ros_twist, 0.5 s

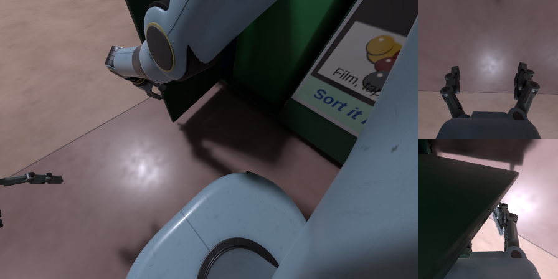R 670 -224 209, 17 -42 -89, -30 84 -45, 19. L 469 241 305, 0 0 -100, 0 100 0, 104. Camera 149 -45 671, 36 -33 -87, -68 -73 0

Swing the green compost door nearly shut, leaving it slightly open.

right_twist: {linear: {x: -0.004, y: 0.000, z: 0.000}, angular: {x: 0.00, y: 0.00, z: 0.01}}
right_gripper: {position: 0.000}
left_twist: {linear: {x: 0.000, y: 0.000, z: 0.000}, angular: {x: 0.00, y: 0.00, z: 0.00}}
left_gripper: {position: 0.104}
